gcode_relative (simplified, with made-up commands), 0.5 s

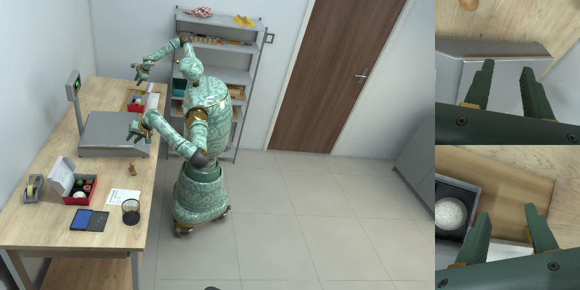R 524 -437 159, 43 -20 -88, 41 -82 38, 40. L 432 358 233, 51 -21 -83, 85 22 47, 31. Base. Camera 219 1555 1157, -15 -78 -60, -99 7 15

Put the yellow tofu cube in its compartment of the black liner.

T1 G91 G1 X-21.9 Y-80.8 Z-50.4 A11.6 B11.0 C-6.7 S39.8
